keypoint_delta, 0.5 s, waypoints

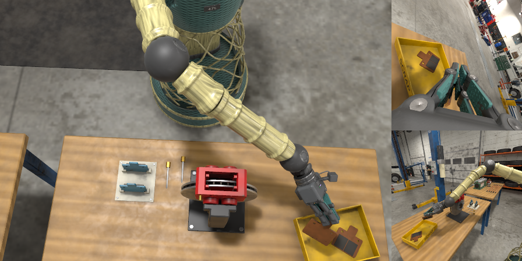R 407 1245 192, 53 48 -70, -44 -55 -71, 5. Base. Camera 1435, -1 93 36, 100 1 0

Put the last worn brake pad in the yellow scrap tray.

R523541501494495490498499498 B500500500
